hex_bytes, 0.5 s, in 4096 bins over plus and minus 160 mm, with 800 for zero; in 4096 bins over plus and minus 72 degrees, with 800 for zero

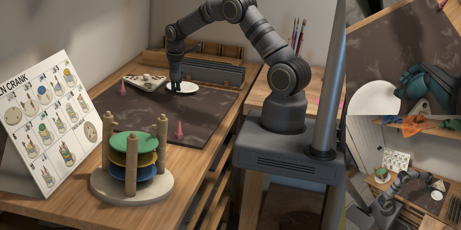R 64 663 1885, 17 74 65, -19 67 -72, 20, tips 13 23 104, 18 55 105, 4 56 105. Base. Camera 1589, 2 39 92, 100 -6 0

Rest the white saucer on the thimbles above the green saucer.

7FC8938858017F67F6C0D800800800800800800800800800800800800
